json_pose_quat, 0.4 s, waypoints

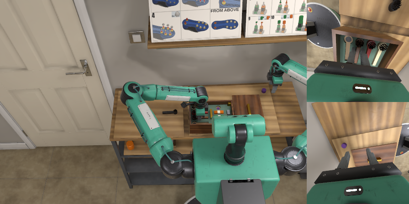R 633 -332 156, 0 0 -100, -100 2 0, 53. L 490 96 93, 0 0 -100, 100 -2 0, 17. Base. Camera -534 214 1637, 59 8 -80, 1 -100 -9
{"right": {"position": [0.633, -0.332, 0.156], "rotation": [0.000, 0.701, -0.714, -0.002], "gripper": 0.053}, "left": {"position": [0.490, 0.096, 0.093], "rotation": [0.000, -0.715, -0.699, -0.002], "gripper": 0.017}, "base": [0.000, 0.000, 0.000]}

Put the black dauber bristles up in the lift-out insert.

{"left": {"position": [0.493, 0.100, 0.133]}}
